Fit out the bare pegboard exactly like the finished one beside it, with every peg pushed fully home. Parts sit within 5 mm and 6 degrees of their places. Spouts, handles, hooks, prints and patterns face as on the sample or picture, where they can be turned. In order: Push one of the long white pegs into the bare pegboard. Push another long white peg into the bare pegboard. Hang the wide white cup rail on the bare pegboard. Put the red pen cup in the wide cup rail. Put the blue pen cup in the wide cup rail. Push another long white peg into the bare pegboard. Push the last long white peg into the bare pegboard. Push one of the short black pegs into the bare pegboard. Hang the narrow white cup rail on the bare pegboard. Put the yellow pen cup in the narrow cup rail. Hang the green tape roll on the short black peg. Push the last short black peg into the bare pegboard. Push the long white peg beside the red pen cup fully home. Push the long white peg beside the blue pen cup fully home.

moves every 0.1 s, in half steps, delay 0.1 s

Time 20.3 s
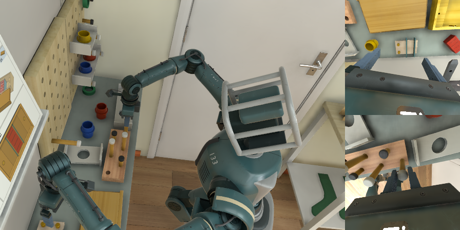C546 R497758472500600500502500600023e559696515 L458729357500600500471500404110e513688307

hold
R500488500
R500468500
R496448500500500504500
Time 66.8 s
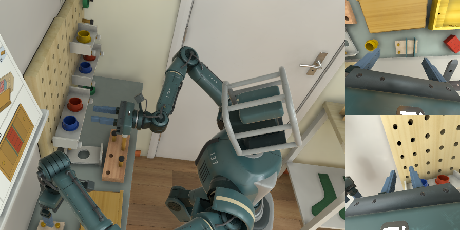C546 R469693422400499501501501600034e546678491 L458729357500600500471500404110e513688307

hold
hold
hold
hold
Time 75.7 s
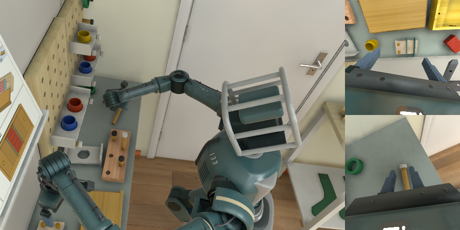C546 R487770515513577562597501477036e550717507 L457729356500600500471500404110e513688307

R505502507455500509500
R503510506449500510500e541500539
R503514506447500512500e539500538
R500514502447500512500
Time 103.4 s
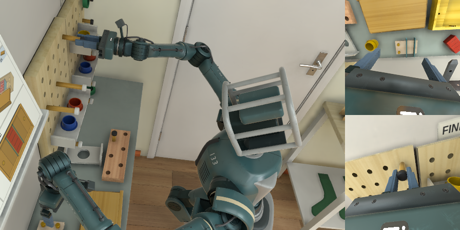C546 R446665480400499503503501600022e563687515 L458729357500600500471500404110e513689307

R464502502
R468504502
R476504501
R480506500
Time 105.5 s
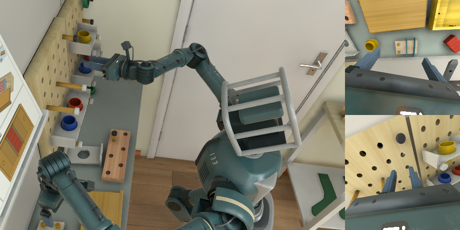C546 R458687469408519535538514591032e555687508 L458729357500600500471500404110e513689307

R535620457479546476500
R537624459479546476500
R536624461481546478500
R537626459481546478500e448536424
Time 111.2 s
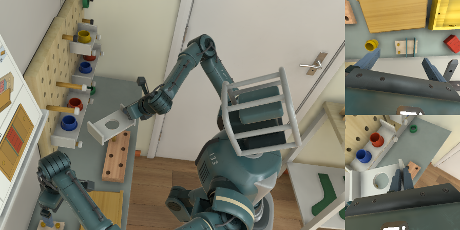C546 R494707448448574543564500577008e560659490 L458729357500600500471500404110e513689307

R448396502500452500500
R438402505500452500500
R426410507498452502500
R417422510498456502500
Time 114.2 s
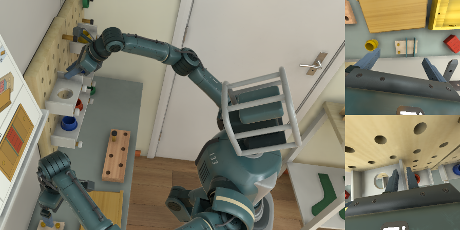C546 R443684455433574500502502600031e544673481 L458729357500600500471500404110e513688307

R510484499500500500539
R522468497
R536466496
R547482490500498500500e530480535
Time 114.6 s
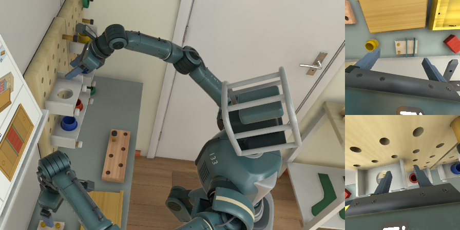C546 R446679454432574500502502600062e546671481 L458729357500600500471500404110e513688307

R562512478500496502500e539488560
R574544465498494504500e541500574
R573574453498492504500e532514567
R562592444500492504500e520520548
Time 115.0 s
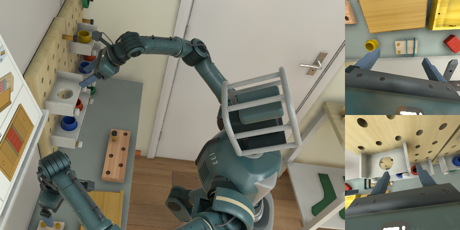C546 R459683449431572497499503600070e553669492 L458729357500600500471500404110e513688307

R543604436500494504500e499524522
R526606432e484524502
R514606430498496502500e472526485
R507608427e465528474
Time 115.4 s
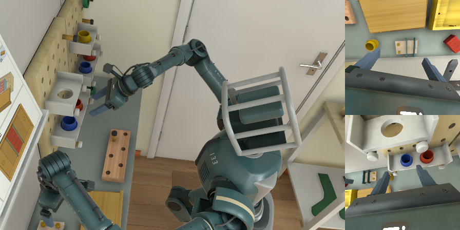C546 R467707434428570495495502600070e552674497 L458729357500600500471500404110e513688307

R502608429500496502500e459532465
R497606428500496502500
R493606428500496502500
R488606431500494504500
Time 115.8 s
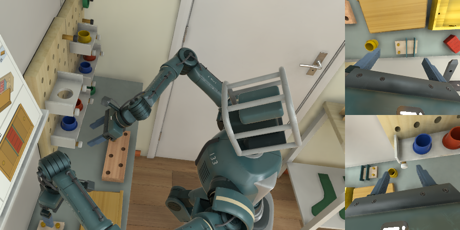C546 R467727421428569493493502600070e545680491 L458729357500600500471500404110e513689307

R482606434499492506500
R476604436499490508500
R471598443499486512500
R466590452500484514500
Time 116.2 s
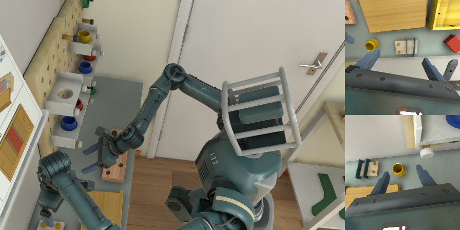C546 R462752405424564487485502599070e535696478 L457729357500600500471500404110e513688307

R468568466500484514500
R474544481499488510500
R485520492499492506500
R494506499
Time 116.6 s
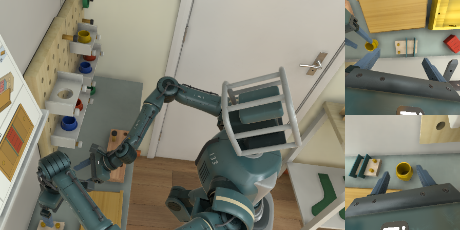C546 R457762400421559481477501597070e533704474 L457729357500600500471500404110e513688307

hold
hold
R492510499
R486522498500502500500
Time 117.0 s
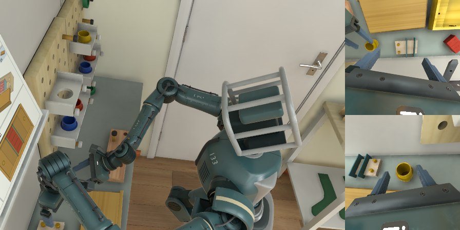C546 R457762400421558480476501597070e533705474 L458729357500600500471500404110e513688307

R479532496
R475534495
R475530495
R481524494
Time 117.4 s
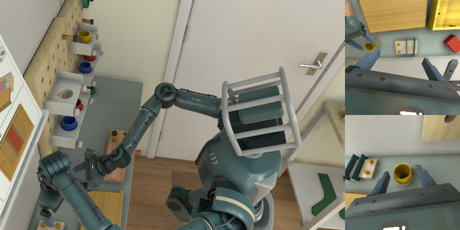C546 R451769399421558481477501597070e532711470 L457729357500600500471500404110e513688307

R490512497
hold
R500500502
hold
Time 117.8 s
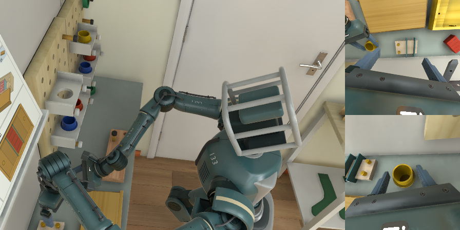C546 R450771399421558481477501597070e532712469 L458729357500600500471500404110e513688307

R500500502500500500460
R500500500500500500460
R500500500500500500460
R500500500500500500460
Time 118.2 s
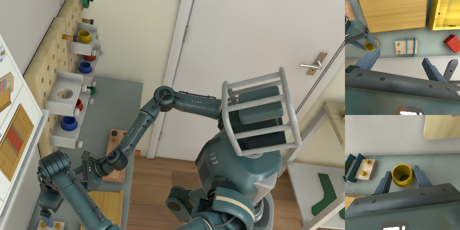C546 R450771399421558481477501597053e532712469 L457729357500600500471500404110e513688307

R500500500500500500460
R500500500500500500490
R500496500500500500490
R500478500500500500490
R500454500e500462502 Le500500500
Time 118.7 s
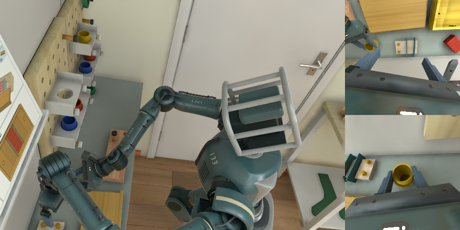C546 R450771399421558481476501597047e532711469 L457729357500600500471500404110e513689307

R500420500
R506396503
R520382514500502500500
R537378526500506500500
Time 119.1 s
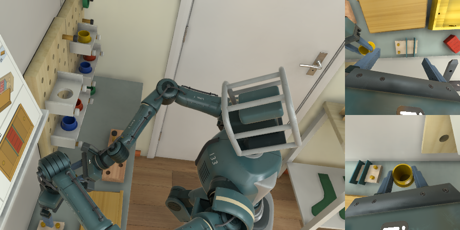C546 R451756399421558481477501597047e533701471 L457729357500600500471500404110e513689307

R553384536500508500500
R559392541500508500500
R556390546500508500500
R548384547500508500500
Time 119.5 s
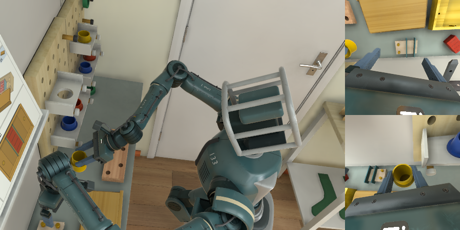C546 R462729407420558485482501598047e541682483 L457729357500600500471500404110e513689307

R536382546500508500500e548432534
R527380543500508500500
R519374542500508500500
R511374541500508498500
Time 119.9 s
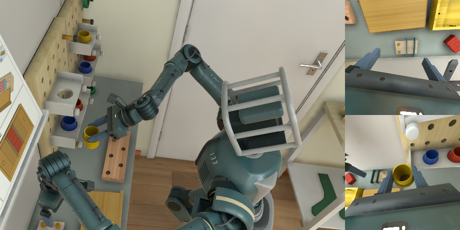C546 R469708415419558488486501599047e548672488 L457729357500600500471500404110e513688307

R497374543500508500500
R481378545500508500500
R452396550500510500500e507476477
R424420552500512500500
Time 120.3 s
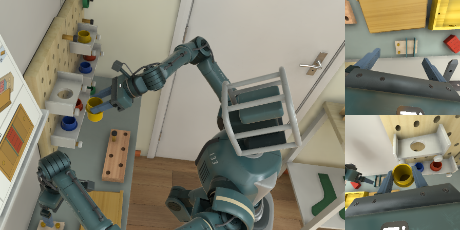C546 R468679425419559493493501600047e555663488 L458729357500600500471500404110e513688307

R401452548500512502500
R398484541500510502500
R415502530500508502500
R444506517500506502500
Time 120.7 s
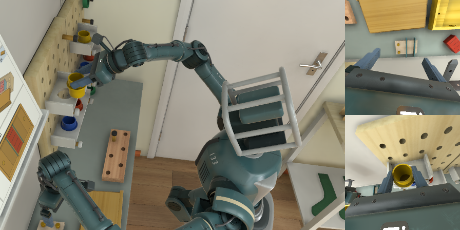C546 R449670435419559500500501600047e548666477 L457729357500600500471500404110e513689307

R471504508
R488504503
hold
hold
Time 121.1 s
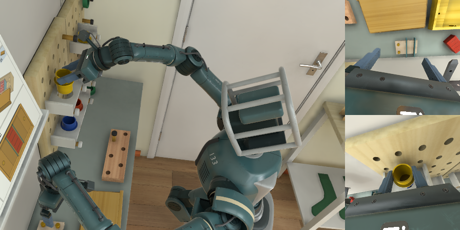C546 R443671437419559501502501600047e546667475 L457729357500600500471500404110e513688307

R502508498
R502518498
R500522498500500498500
R500522498e500500504
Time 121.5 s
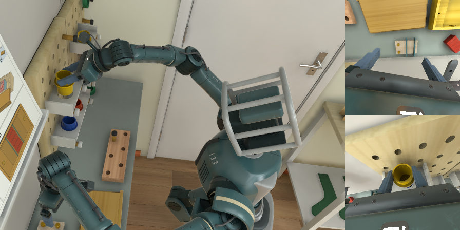C546 R443673436419558501502501600047e546668476 L457729357500600500471500404110e513689307

R500520500
R502518502
hold
R500504500
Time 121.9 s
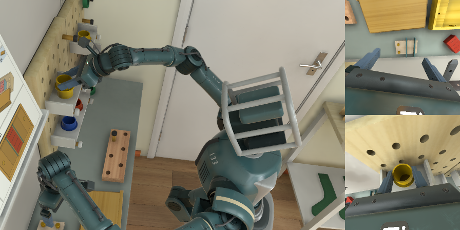C546 R443678437419559501502501600047e546668478 L457729357500600500471500404110e513688307

hold
hold
R500514498
R500530498
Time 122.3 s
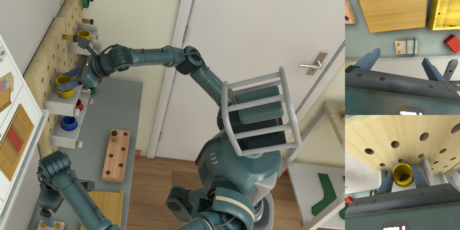C546 R443678436419559501502501600047e546668478 L457729357500600500471500404110e513688307

R500538500
R500532502
R500520502
hold
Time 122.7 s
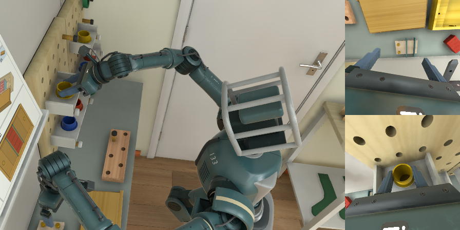C546 R443685436419559501502501600047e545671480 L457729357500600500471500404110e513688307

hold
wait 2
R502500500500500500539
R502498500
R502498500
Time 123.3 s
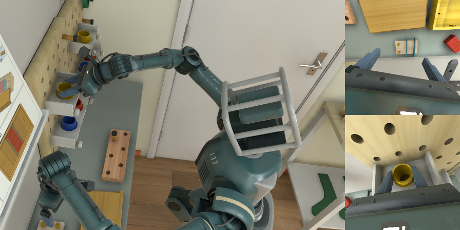C546 R444685436419559501502501600056e546671481 L458729357500600500471500404110e513688307

R502496500
R512484499
R526470501
R547462506
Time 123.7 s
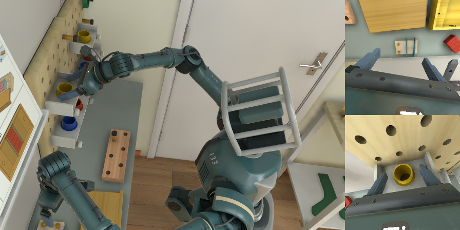C546 R445683436419559501502501600086e546670481 L457729357500600500471500404110e513688307

R562470515e537472538
R578494529e550478562
R586526544500502500500
R580556563500506500500
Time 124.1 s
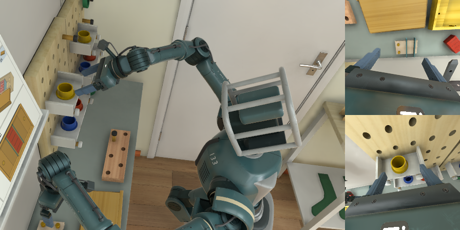C546 R461680442419558502503501600086e557665494 L458729356500600500471500404110e513689307

R563576575500510500500
R543590586502514502500
R527596591502518504500
R515596593502520504500e531540553
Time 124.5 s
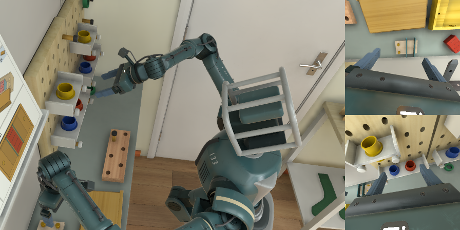C546 R471695456418557508510500599086e564670507 L458729357500600500471500404110e513689307

R507592592500520504500e525540543
R501592593500522504500
R497594593500522504500
R493596595502522504500
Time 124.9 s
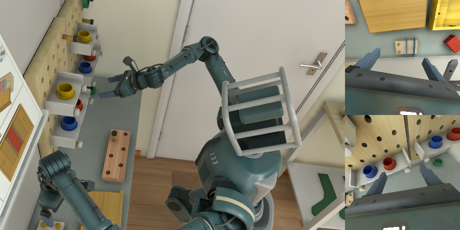C546 R472714476419554521525500597086e570679517 L458729357500600500471500404110e513688307

R489592594502522504500
R483592595502520504500
R479590593500518504500
R477586593500516504500
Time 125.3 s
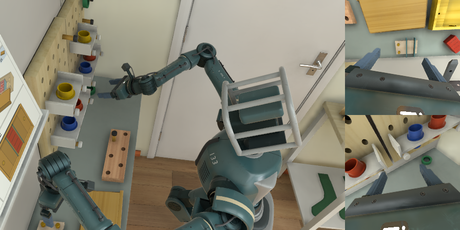C546 R469736498421551535541500591086e571693523 L457729357500600500471500404110e513688307

R473588594502514504500e495540505
R467584591502512504500
R461584591500510504500
R456580590500508502500
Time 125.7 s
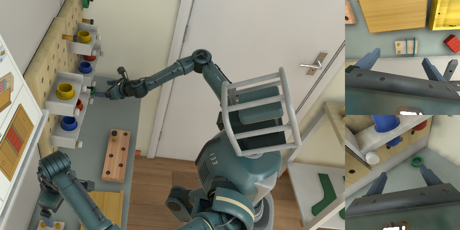C546 R463752515424549542548500588086e570700523 L457729356500600500471500404110e513689307

R454578588500506502500
R452574584
R453566576500502502500
R461548557
